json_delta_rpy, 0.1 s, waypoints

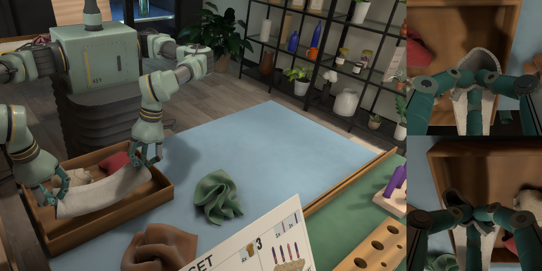R 543 -341 133, 0 20 -98, -87 49 10, 5, tips 0 -11 144, 8 3 144, -10 5 144. L 544 -93 133, 0 -20 -98, 86 49 -10, 4, tips 0 10 144, 8 -5 144, -9 -5 144. Base. Camera 1206 -419 712, -65 54 -54, 61 79 6

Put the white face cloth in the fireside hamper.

{"right": {"position": {"x": 0.8, "y": 1.2, "z": -44.6}, "rotation": {"roll": 1.9, "pitch": -0.4, "yaw": -0.8}, "grip": 0.00, "thumb": {"thumb_x": 0.0, "thumb_y": 1.7, "thumb_z": -0.9}, "index": {"index_x": -4.8, "index_y": -0.9, "index_z": -2.1}, "middle": {"middle_x": 4.5, "middle_y": -1.5, "middle_z": -2.0}}, "left": {"position": {"x": 0.9, "y": 1.4, "z": -43.9}, "rotation": {"roll": -2.6, "pitch": -0.1, "yaw": -0.3}, "grip": 0.00, "thumb": {"thumb_x": 0.0, "thumb_y": -9.6, "thumb_z": -5.9}, "index": {"index_x": -13.9, "index_y": 7.9, "index_z": -8.8}, "middle": {"middle_x": 14.8, "middle_y": 8.0, "middle_z": -9.2}}, "base": {"forward": 0.0, "left": -0.3, "turn_left": 0.0}}
